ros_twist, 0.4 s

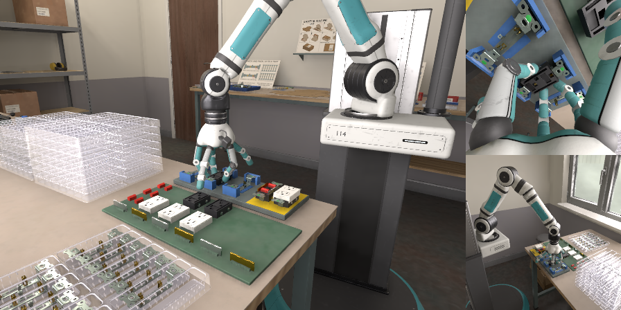R 365 -343 785, 1 2 -100, -17 -99 -2, 38, tips 0 -28 147, 109 -35 131, 16 22 147, -15 22 147, -111 -36 130. Base. Camera 1071 61 1103, -85 -43 -30, -45 89 0

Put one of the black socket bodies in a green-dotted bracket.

twist: {linear: {x: 0.000, y: 0.000, z: 0.000}, angular: {x: 0.00, y: 0.00, z: 0.00}}
gripper: {position: 0.051}
thumb: {thumb_x: 0.000, thumb_y: -0.047, thumb_z: 0.005}
index: {index_x: 0.000, index_y: -0.001, index_z: 0.002}
middle: {middle_x: 0.023, middle_y: 0.030, middle_z: 0.006}
ring: {ring_x: -0.021, ring_y: 0.031, ring_z: 0.006}
little: {little_x: 0.000, little_y: 0.000, little_z: 0.000}
cmd_vel: {linear: {x: 0.000, y: 0.000}, angular: {z: 0.000}}
